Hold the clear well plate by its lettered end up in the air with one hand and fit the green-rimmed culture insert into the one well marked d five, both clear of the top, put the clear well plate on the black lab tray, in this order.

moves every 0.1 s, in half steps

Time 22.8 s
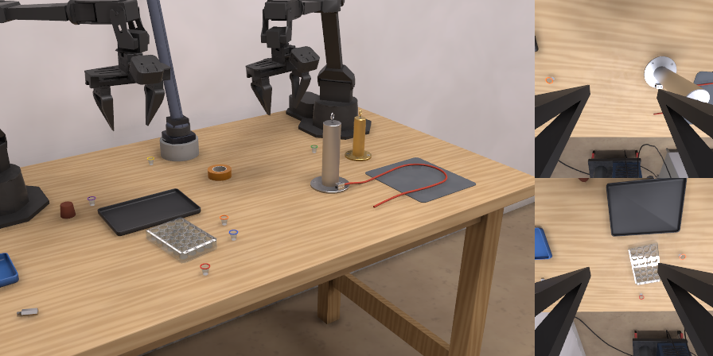C524 R436594534498600501584501554066 L508602580501600502584498553066

R502486499499500496489 L500480500494500502470
R502492499498496497500 L502478503
R504500499499488498500 L504478509
R509508498498474497500 L510478523497504502500
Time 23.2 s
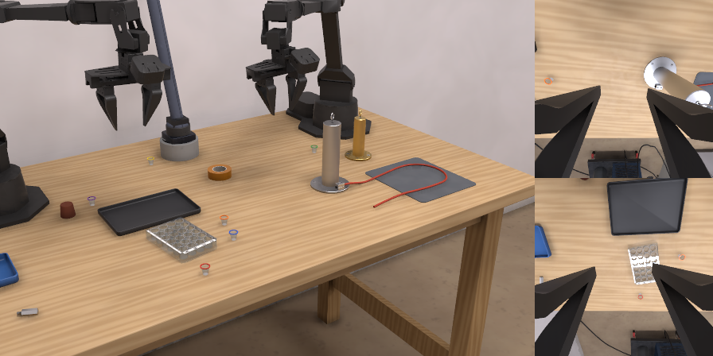C524 R436594534498600500582501557055 L508603581501600503584498553041

R515518493496458495500 L515476533496508505500
R519524488495442494500 L521476544502516509500
R522526483494432492500 L526478553507524512500
R524528479496426491500 L530482560513530513500
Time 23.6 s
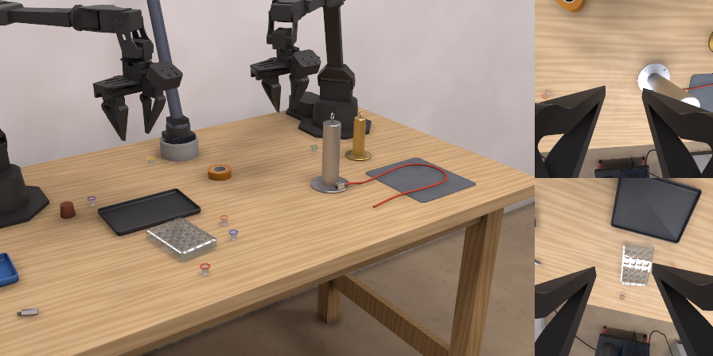C524 R439599532501600498559501581055 L510604587498600508590498544036

R526530478497424490500 L530484565514534512500
R526532475499422488500 L527484568514534512500
R526532475500422487500 L524486567516534511500
R526532478500422487500 L525488566516534511500
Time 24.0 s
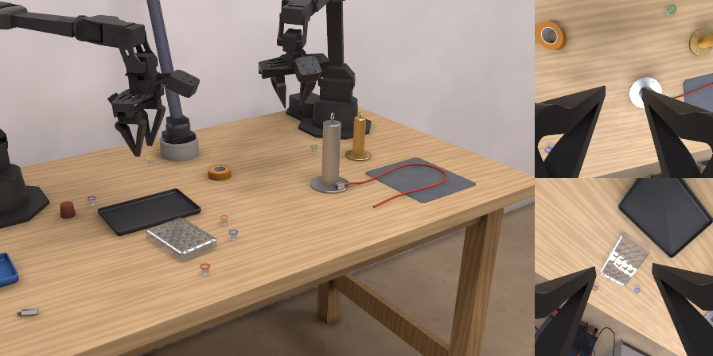C524 R443605529507600500517499599055 L514605597496598520597499526036

R526530478502422486500 L527490565517536509500
R529526478501422484500 L527490565518536507500
R533520475502422483500 L523490566518538504500
R533520475502422483500 L520492565518538504500
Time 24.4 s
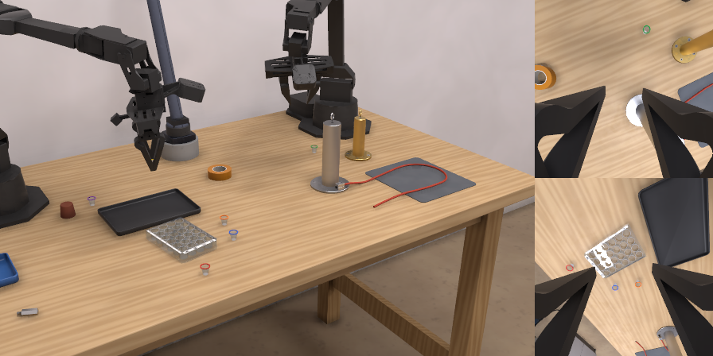C524 R447610527512599506471498596055 L518606607498594533600500505036

R535520473503422485500 L521496567517538502500
R536518475503422485500 L519500568518538501500
R533518477506424485500 L519506568517538499500
R531518479507422487500 L520510565519538498500
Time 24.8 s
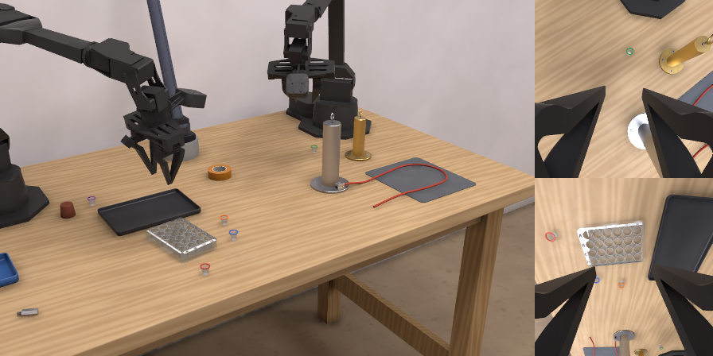C524 R452616524513598515431498573055 L521609617506590544599501484036

R530520477509422488500 L519516561518538497500
R531520474508422491500 L519522558519540495500
R531522474510422493500 L517530555521540494500
R529522475510422493500 L517532552518536494500
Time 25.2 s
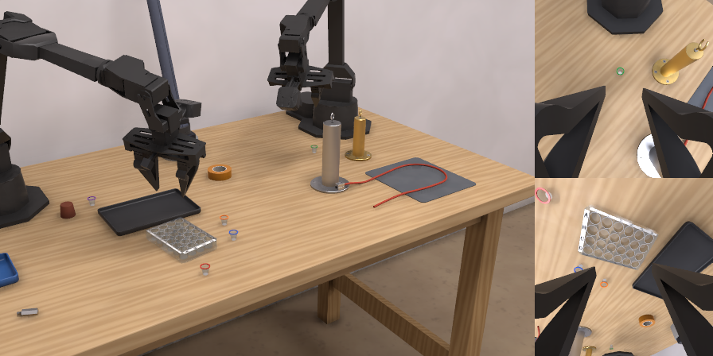C524 R456622521506597525406497534055 L524614626518583552593502464036

R529522475510422493500 L516532551512528496500
R529522478511420494500 L516536548506518498500
R529524483509418496500 L514538545
R529526485510418497500 L513542540497504500500
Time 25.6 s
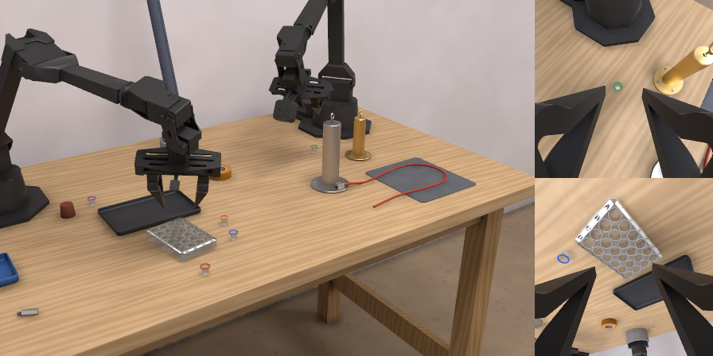C524 R459628518494595532401498489055 L527622633525580555590502456036

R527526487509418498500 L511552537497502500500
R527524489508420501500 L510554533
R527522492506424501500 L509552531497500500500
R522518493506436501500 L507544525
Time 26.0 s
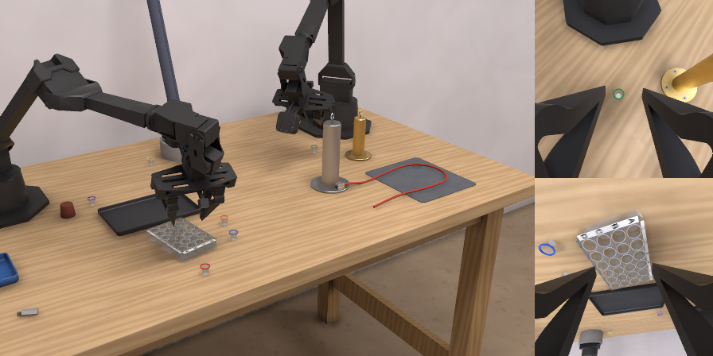C524 R462635516478592532415498448055 L529631638526580555590502456036

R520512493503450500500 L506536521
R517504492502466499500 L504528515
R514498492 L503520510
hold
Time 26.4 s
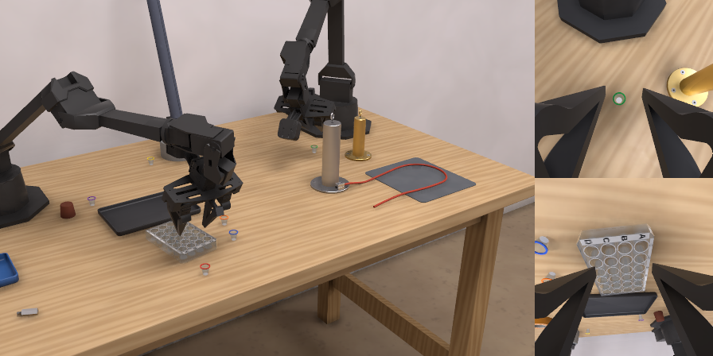C524 R464638515472591529425498433055 L529636641525580555590502456036

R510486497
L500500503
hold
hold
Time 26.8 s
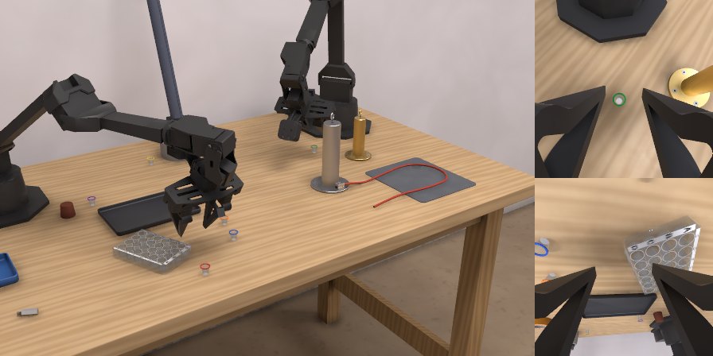C524 R464638514471591529426498433055 L530636641526580555590502456036

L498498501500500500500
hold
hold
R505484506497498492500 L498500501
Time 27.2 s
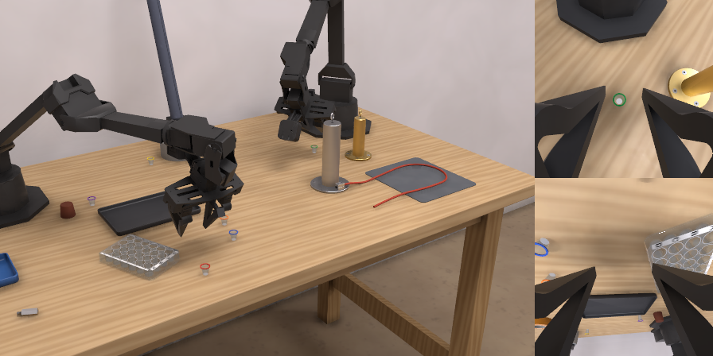C524 R464638514471591529426498433055 L530636641526580555590502456036

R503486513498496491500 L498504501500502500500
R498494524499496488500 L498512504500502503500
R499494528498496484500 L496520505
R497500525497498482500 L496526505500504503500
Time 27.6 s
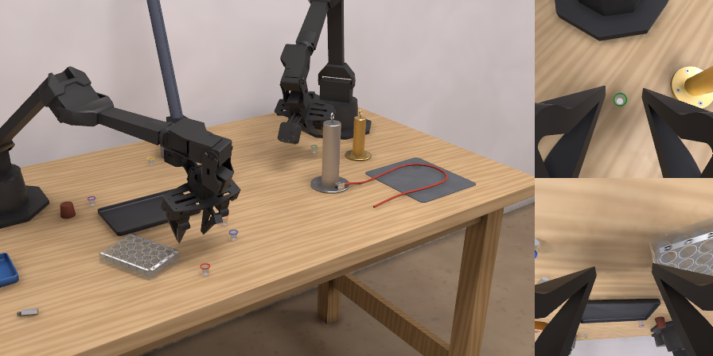C524 R462643517473592530426500433055 L529638641525580555590502455036

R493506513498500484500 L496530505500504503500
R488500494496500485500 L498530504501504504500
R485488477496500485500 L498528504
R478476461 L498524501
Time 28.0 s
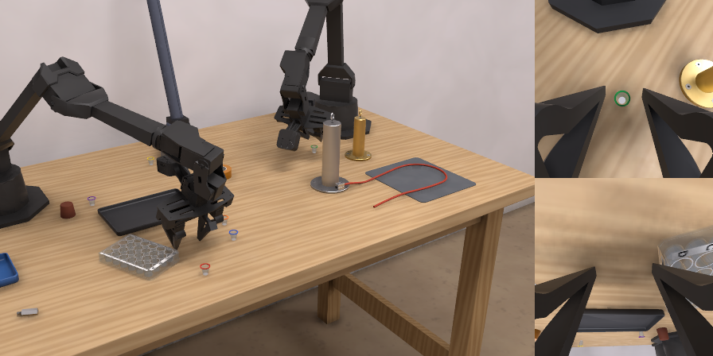C524 R460648518477593529427503432055 L529643642525580554589504454036

R472474451 L500520500500500503500
R470470450 L502514499
R472466456 L503510500
R482450463497502492500
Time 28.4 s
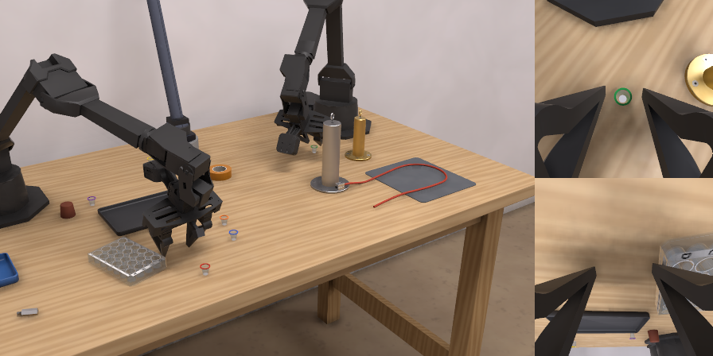C524 R455648512477593530426504433055 L529646642524580554589504454036

R493434470494502489500
R487428470496500491500
R472432463
R453444448496500495500
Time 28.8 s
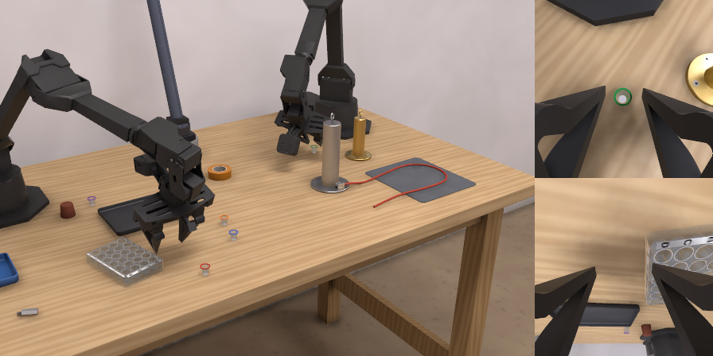C524 R452643509478593530427505432055 L529646642524580554589504454036

R439458433496502495500
R439468430
R448474439
R467474457
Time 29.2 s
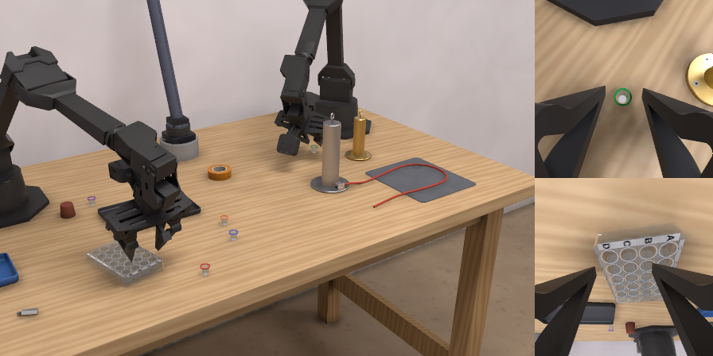C524 R442643500478593530426504433055 L529646642524580554589504454036

hold
R497470487
hold
L502500499498500501493
R508476491494496492500 L500504500
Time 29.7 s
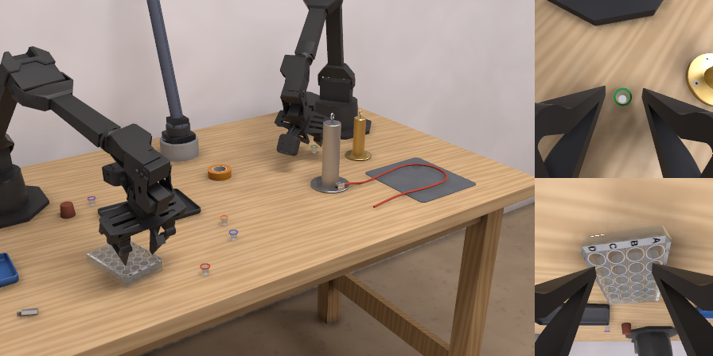C524 R441643498478593530426504433055 L529646642524581554589504454036

R514482489493490490500 L499510498
R516486488491486492500 L497510500500500500500
R516488485492486493500
R517486489492490493500
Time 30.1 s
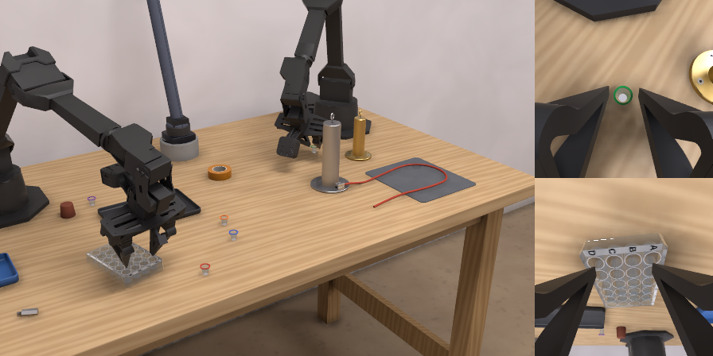C524 R442643497478594527429504430055 L529648642524580554589504454029

R514488492
hold
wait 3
R509492498498496497500
R507498500499496498500
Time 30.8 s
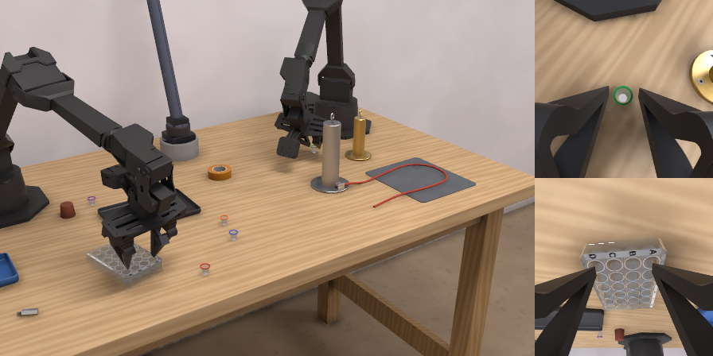C524 R442644496478594526430504428055 L529648642524580554589504454029

R504508505500498500500
R499512508501498502500
R498508511
hold
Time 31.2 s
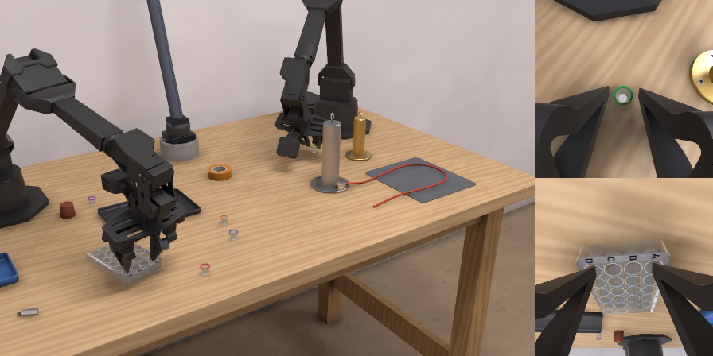C524 R441646497477594527431504428055 L529648642524580554589504454029

hold
R510492503499500498500
R514492499498502497500
R517490499
hold
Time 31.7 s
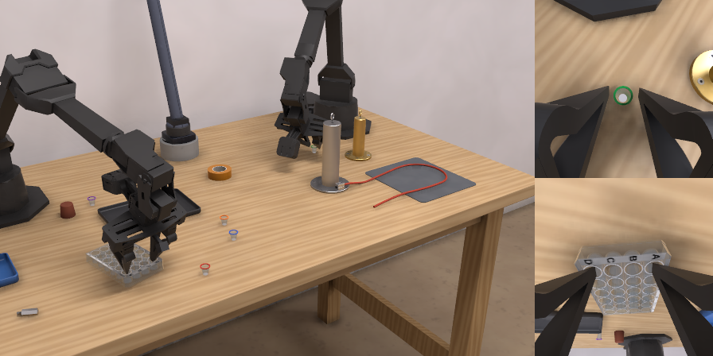C524 R442646497477594527430503429055 L529648642524580554589504454029

R514490499498500494500
hold
hold
R511488502496500495496 L499498498500500500496
hold
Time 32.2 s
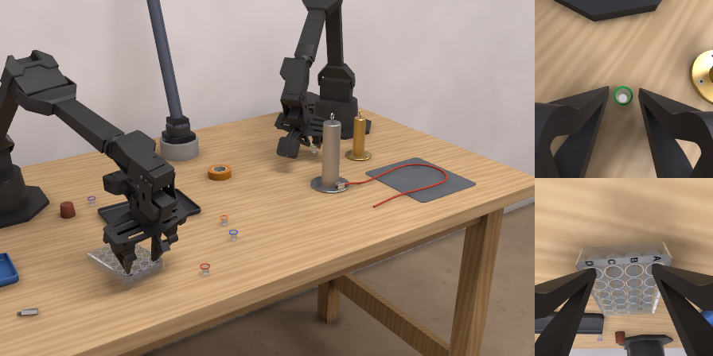C524 R442647497477594527430504429053 L529648642524580554589504454026

R510488500498500497496 L499498498498500501496
R508488501498498497495 L499496498498500501496
L499496498498500501496
L499496498498500501495
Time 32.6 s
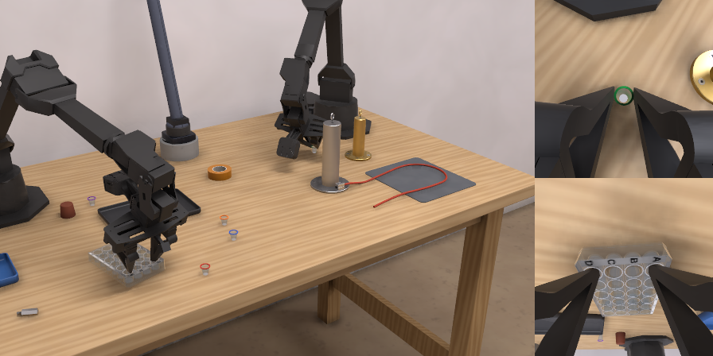C524 R442647496478594527430504429048 L529648642524580555589504454019

R508484501 L498494497
R508466501496498495500 L496482491494500502500
R508444501495502494500 L491464484492500503500
R504420499495514494500 L487438480
R504398502495530494500 L481416475
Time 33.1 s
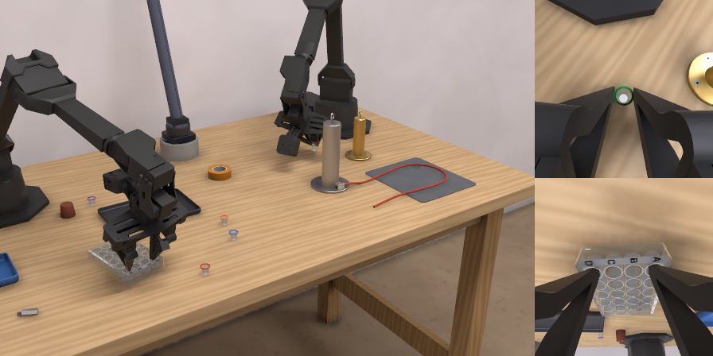C524 R442645497477593528429503430048 L529645641524580554589504454018

R504390522496548495500 L461408465
R502394546498560497500 L439410453496500501500
R501408570498568497500 L417422440496496501500
R500424588498570497500 L403436433497490502500
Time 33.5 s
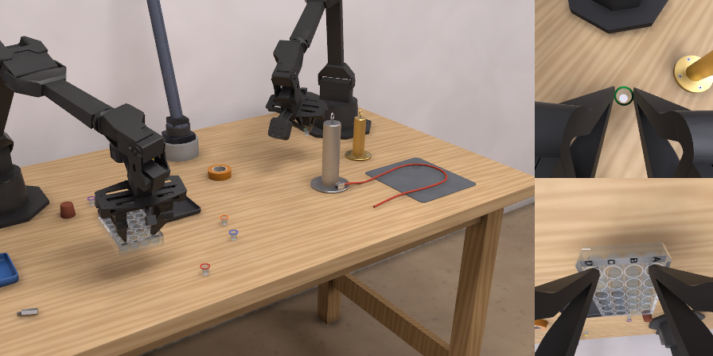C524 R441633503484593533411501455048 L522633636524581554589504455018

R504440600498568497500 L397450428498466501500
R506450606499568496500 L395456422497442500500
R507460611499568496500 L396458416497424500500
R505464609499570496500 L399460411497416502500
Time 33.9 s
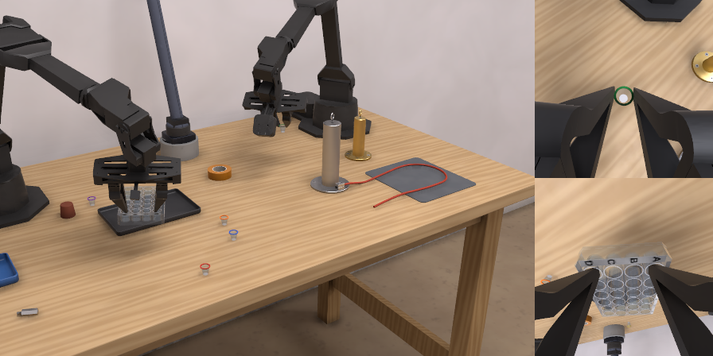C524 R441628518496593537400499493048 L506627625511581558598502479018

R505466609498570494500 L406458406497414502500
R505466609498570494500 L410456402497414502500
R504466608500570493500 L418456399497414502500
R501466607500570493500 L426458396495414504500
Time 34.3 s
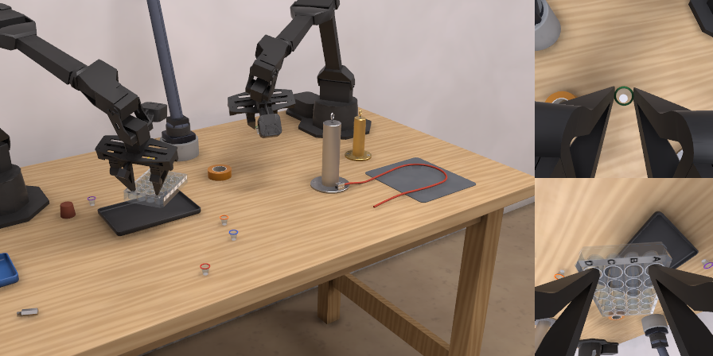C524 R441626535510593535406498533048 L492622611485581557596499527018

R500466606501570492500 L435460389495414504500
R500466606501570492500 L442458381495414504500
R502470602501566492500 L445456378495414504500
R502474594500560493500 L445454376495414504500
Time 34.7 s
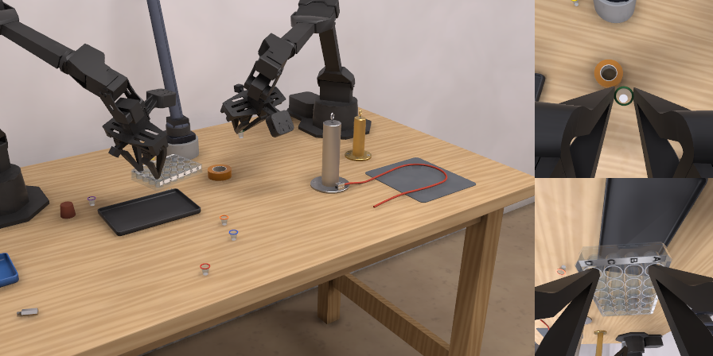C524 R441624551524593529427497568048 L482618594461581543573498569018

R502478582500550493500 L441454379495414504500
R501480567500540493500 L434454384495416504500
R501480547500524493500 L430460395492420503500
R503482530 L428464409492428503500
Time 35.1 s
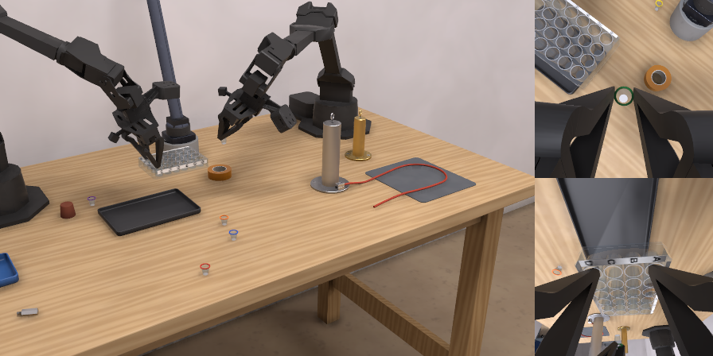C524 R440623563530593523446497584048 L474615576447582521532496595018

R502482516 L427468437492440503500
L429470463492450503500
R504482505 L443472481492464503500
L458472492492476503500
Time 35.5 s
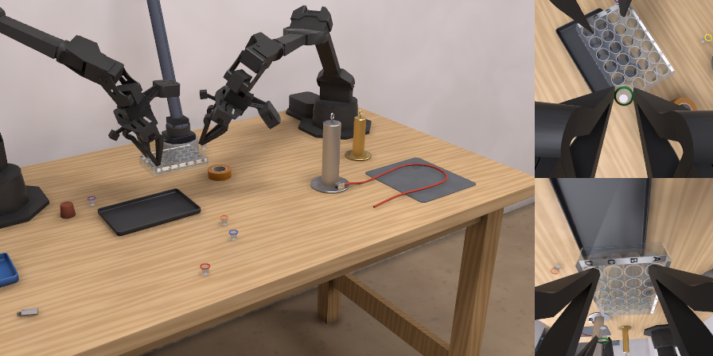C524 R440623564531593522447497585048 L464614568443582503501497600018

L476472498
hold
hold
L496466501495498504500
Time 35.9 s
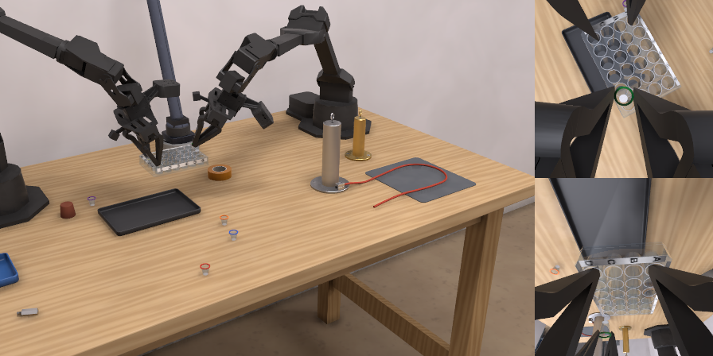C524 R440623564531593522447497585048 L461615568444583500496497600018

hold
hold
L494466499491498512500
L493468498490498520500
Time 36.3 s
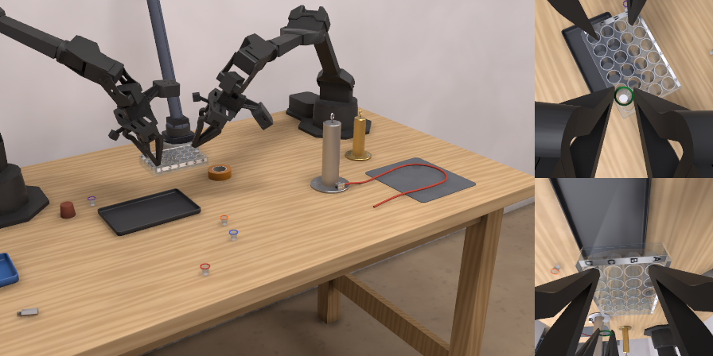C524 R440623564531593522447497585048 L461616568442582500496497600018

L492466496488498524500
L494460492488496524500
hold
hold
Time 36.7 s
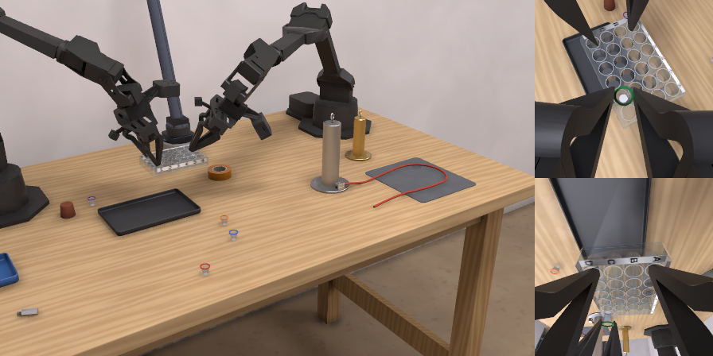C524 R440623564531593522447497585048 L459618567435576498495498600018

hold
L500452497
hold
L498456491
L496462488
L494472492494500505500
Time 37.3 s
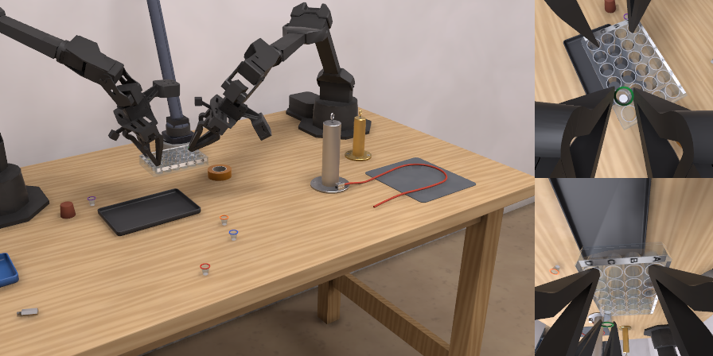C524 R440623564531593522447497585048 L459617567435576497494499600018

L493484498495500504500
L491496502
L490502503497502502500
L489500506
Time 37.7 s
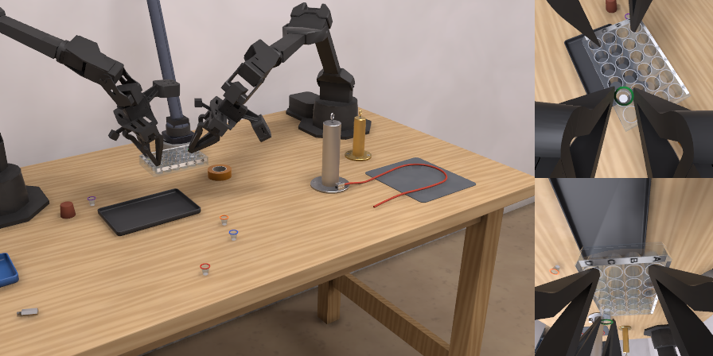C524 R440623564531593522447497585048 L459618567435576497494499600018

L489496506
hold
hold
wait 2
L496496498
